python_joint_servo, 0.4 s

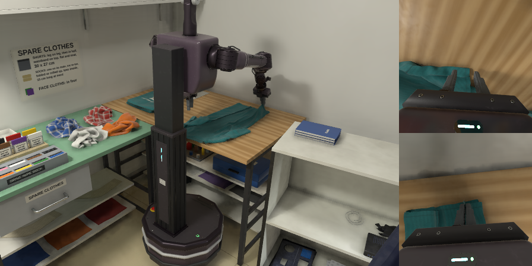R joints 80 10 -108 46 -51 -7 128, 699 -113 868, 38 0 -93, 0 -100 0, 2. L joints 81 53 -114 136 -71 -28 99, 268 179 882, 4 0 -100, 94 33 3, 40. Torso joints 789. Base. Camera -1246 -1131 1661, 70 57 -43, 64 -77 2
right.servo_j([1.405, 0.178, -1.890, 0.795, -0.898, -0.124, 2.239])
right.gripper.move(0.002)
left.servo_j([1.409, 0.931, -1.983, 2.371, -1.235, -0.491, 1.721])
left.gripper.move(0.040)
torso.move(0.789)
base.move(0.000, 0.000, 0.000)

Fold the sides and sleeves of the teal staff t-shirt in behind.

right.servo_j([1.374, 0.124, -1.891, 0.731, -0.885, -0.126, 2.234])
right.gripper.move(0.005)
left.servo_j([1.409, 0.932, -1.983, 2.371, -1.234, -0.491, 1.719])
